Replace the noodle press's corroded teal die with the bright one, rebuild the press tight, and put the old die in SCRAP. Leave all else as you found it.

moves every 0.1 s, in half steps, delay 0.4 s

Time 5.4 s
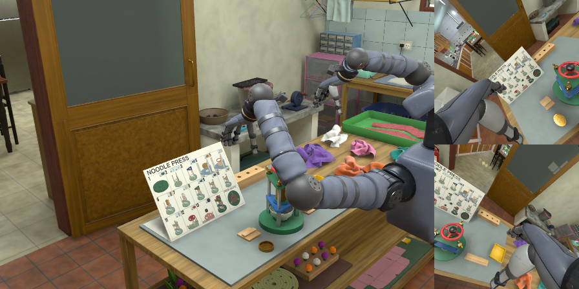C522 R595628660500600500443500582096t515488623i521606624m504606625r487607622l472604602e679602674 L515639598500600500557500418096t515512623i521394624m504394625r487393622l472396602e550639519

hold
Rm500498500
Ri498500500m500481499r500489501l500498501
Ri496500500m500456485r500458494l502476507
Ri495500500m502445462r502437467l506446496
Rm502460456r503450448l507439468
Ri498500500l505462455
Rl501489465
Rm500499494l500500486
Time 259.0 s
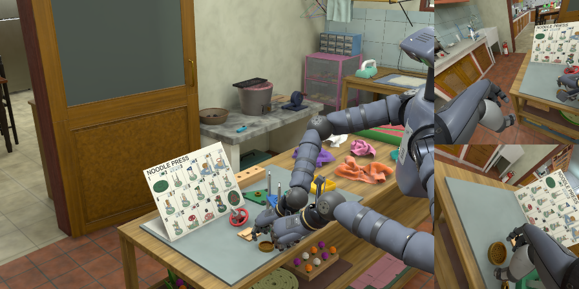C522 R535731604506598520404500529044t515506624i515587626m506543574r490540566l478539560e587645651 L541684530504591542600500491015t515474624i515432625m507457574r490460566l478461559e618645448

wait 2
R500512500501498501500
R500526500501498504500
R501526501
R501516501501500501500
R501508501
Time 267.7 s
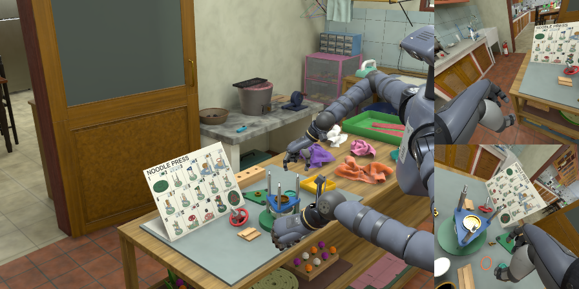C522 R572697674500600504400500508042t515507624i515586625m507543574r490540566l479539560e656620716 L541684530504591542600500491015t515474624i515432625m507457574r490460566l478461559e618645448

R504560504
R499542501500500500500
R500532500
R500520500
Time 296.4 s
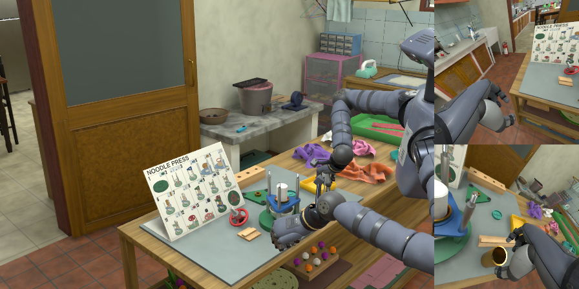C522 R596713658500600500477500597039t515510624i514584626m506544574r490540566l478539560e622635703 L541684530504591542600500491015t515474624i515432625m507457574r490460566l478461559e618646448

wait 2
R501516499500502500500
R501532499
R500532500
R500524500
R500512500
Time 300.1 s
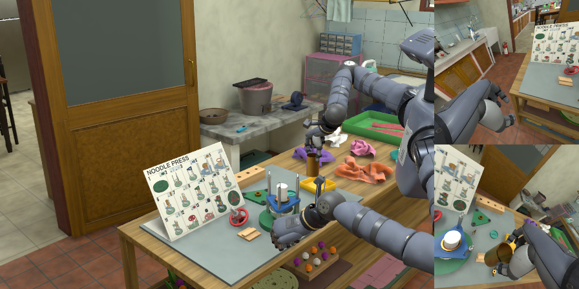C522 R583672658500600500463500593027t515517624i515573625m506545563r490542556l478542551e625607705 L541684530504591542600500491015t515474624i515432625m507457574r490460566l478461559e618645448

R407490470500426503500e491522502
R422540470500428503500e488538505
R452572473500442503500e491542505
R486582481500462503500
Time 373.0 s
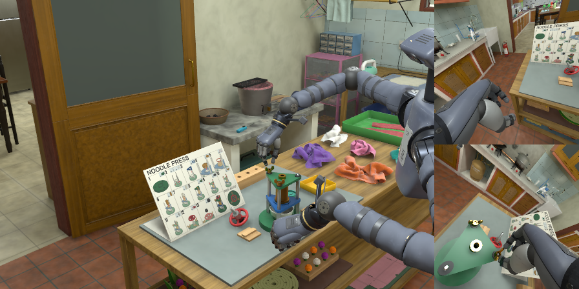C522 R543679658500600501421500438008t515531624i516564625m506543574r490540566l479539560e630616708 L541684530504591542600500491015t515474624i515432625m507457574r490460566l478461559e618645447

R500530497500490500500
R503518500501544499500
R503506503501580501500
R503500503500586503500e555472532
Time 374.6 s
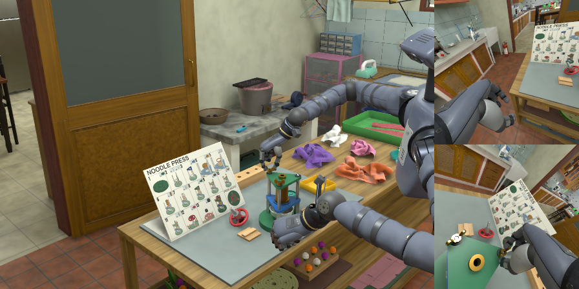C522 R543686658500600500401500511009t514530624i515564626m506543574r490540566l479539560e629625708 L541684530504591542600500491015t515474624i515432625m507457574r490460566l478461559e618645447

R501500499500608497500e426496432
R500498497500566497500e454476458 Le501506501
R500490500501476499500t501502499
R501486501500408500500t501503499e552470553
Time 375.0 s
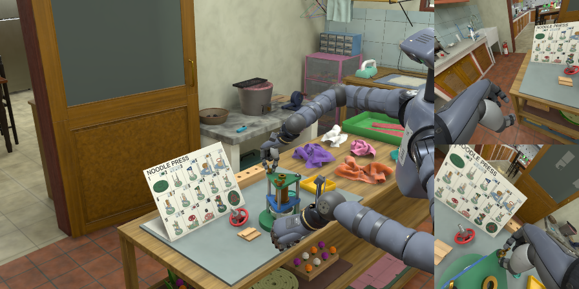C522 R543685658499600499438500579009t515529625i515563626m506543574r490540566l479539560e613628698 L541684530504591542600500491015t515474624i515432625m507457574r490460566l478461559e618645447

R503484503499386501500t501502499i500501500e575470570
R504486502500384500500t499500500e585484566
R501486499500384500500t499499501e587488556
R499488499500392500500e578492546
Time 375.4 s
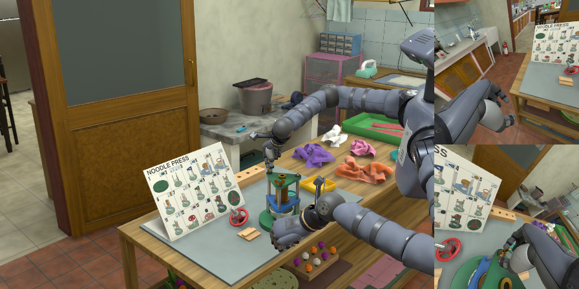C522 R542685657500600500471500596008t515530625i515562625m506544574r490540566l479539560e605625691 L540685530504591542600500491015t515474624i515432625m507457574r490460566l478461559e618646448

R499488499499408501500e558492529
R500492500499418501500
R501494501497424500500
R499496501497426500500
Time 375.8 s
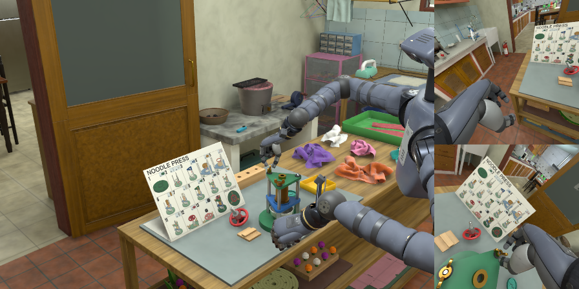C522 R543682658500600501408500540007t515531624i516562625m506544574r490540566l479539560e622620705 L541684531504591542600500491015t515474624i515432625m507457574r490460566l478461559e618646448

R496498501499428501500
R499500501499428501500
R500498500499424501500e481542490
R500500500500420500500
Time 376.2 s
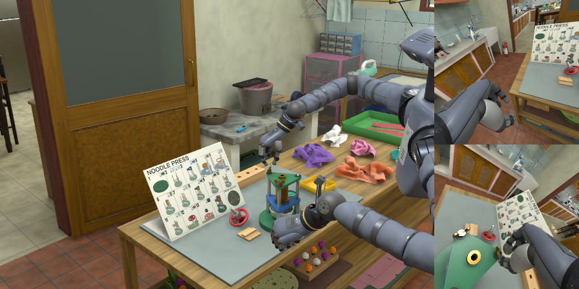C522 R543680658501600501403501476008t515531625i516562625m506544574r490540566l479539560e632619709 L541684530504591542600500491015t515474624i515432625m507457574r490460566l478461559e618646448

R500502500500414500500
R500500500501400501500
R500502497501388501500
R500508497500382500500
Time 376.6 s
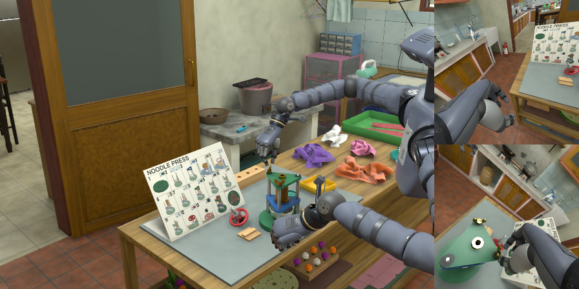C522 R543679658500600500431500428008t515531625i516562625m506544574r490540566l479539560e630624708 L541684530504591542600500491015t515474624i515432625m507457574r490460566l478461559e618646448

R499514499501392499500e414500424
R500524500501436499500e448502450
R501526501503492500500e489508491
R503520503503552500500e540510536
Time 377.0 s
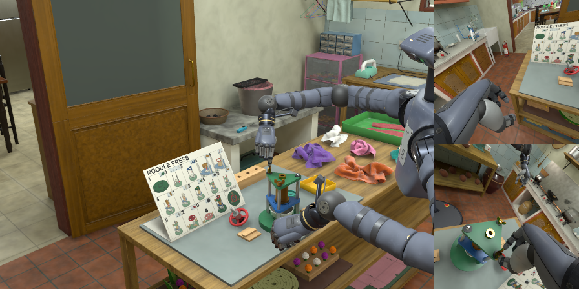C522 R543680658499600500498500400008t515531625i516562625m506544574r490540566l479539560e616630700 L541684530504591542600500491015t515474624i515432625m507457574r490460566l478461559e618646448

R502508506501596501500e575506567
R501502504500614500500e593500572
R501500501500614500500
R500500497499600501500i499500501e571466547
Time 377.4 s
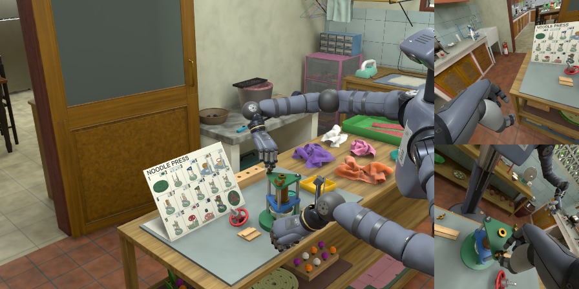C522 R543684657500600500544500410008t515531625i516562625m506544574r490540566l479539560e605631690 L540684530504591542600500491015t515474624i515432625m507457574r490460566l478461559e618646448

R499500499499586501500e550436533
R500500500499578501500t502500499e533436519 Le499500501
R501500501500570503500
R500500500499564501500
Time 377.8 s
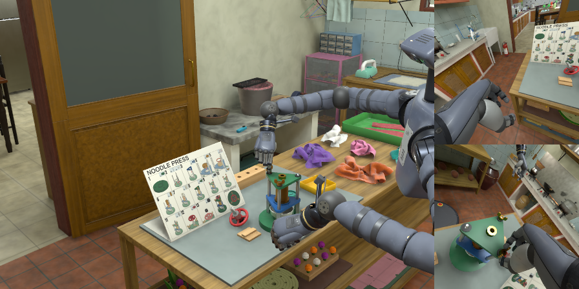C522 R543686658501600501468501405008t514531625i516564625m506544574r490540566l479539560e622631704 L541684531504591542600500491015t515474624i515432625m507457574r490460566l478461559e618646448

R500500500500562500500t502500500i500499499e501466499
R500500500501564499500
R500500500500568500500
R500500500499572501500
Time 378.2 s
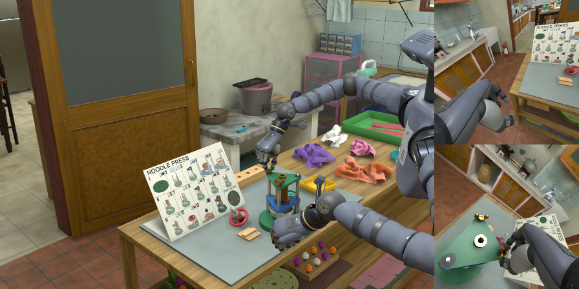C522 R543686658500600500420500440009t514530624i515564626m506544574r490540566l479539560e630619709 L541684530504591542600500491015t515474624i515432625m507457574r490460566l478461559e618646448

R500498500500576500500
R500500500500592500500e448502471
R497500500500610500500
R497498500500618500500t501501500e414502442
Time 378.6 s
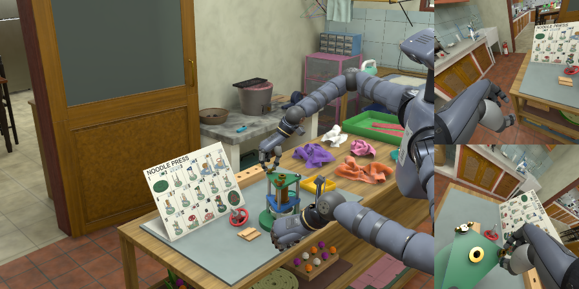C522 R543686658500600500401500485009t515530624i515563625m506544574r490540566l479539560e629615708 L541684530504591542600500491015t515474624i515432625m507457574r490460566l478461559e618646448

R499500499500618500500
R500502500500618500500t501502500e422516430 Le500496500
R500502500500610497500
R501500499500568497500
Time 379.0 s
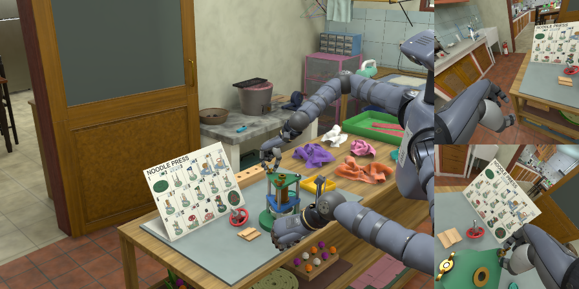C522 R543686658500600500414500552009t515529624i515563625m506544574r490540566l479539560e619617702 L541684530504591542600500491015t515474624i515432625m507457574r490460566l478461559e618647447

hold
R501500501500504500500t502502500
R501500501
Rt501503500
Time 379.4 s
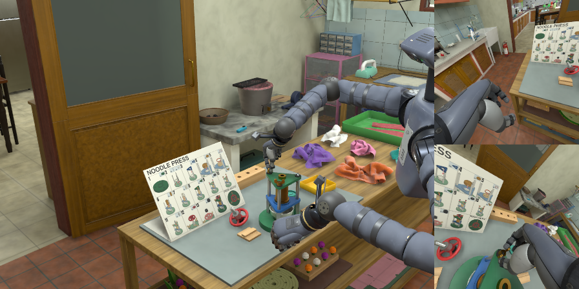C522 R543685658499600500484500599009t515529625i515563625m506544574r490540566l479539560e603620688 L541684530504591542600500491015t515474624i515432625m507457574r490460566l478461559e618645448

hold
R500500500499492499500
R499496501499452499500
R499490501500408500500e551470551
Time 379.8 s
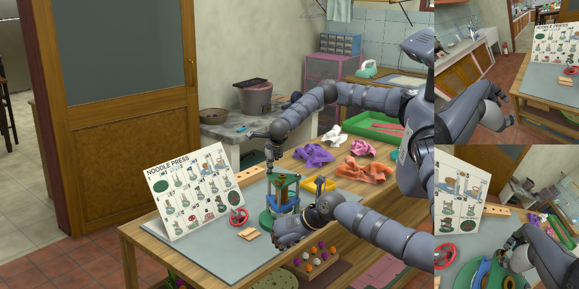C522 R543685658499600500495500600009t516530625i515563625m506544574r490540566l479539560e601621686 L541684530504591542600500491015t515474624i515432625m507457574r490460566l478461559e618645448

R501486501500390500500t501501499e568470565
R503484500499386499500t500499499e581482567 Le501500501
R503486500497384500500t499498500e588488563
R503488500499386501500e583496552
